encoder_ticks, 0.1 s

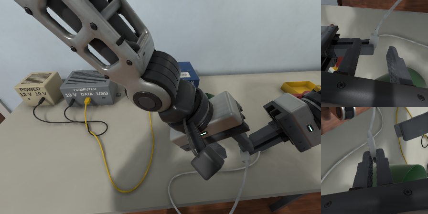R joints 95 64 -97 114 -45 66 -146, 344 -128 919, -26 68 -69, 0 71 71, 8. L joints 149 5 -137 130 116 9 100, 312 -86 950, 15 -70 -70, 0 71 -71, 41. Torso joints 315. Base. Head 12 41. Camera 123 18 1196, 74 16 -65, 21 -98 0
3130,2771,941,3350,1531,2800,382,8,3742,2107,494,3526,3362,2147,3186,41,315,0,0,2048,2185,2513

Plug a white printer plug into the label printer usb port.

3130,2771,941,3350,1531,2800,382,0,3742,2075,486,3516,3380,2172,3181,29,315,0,0,2048,2185,2513
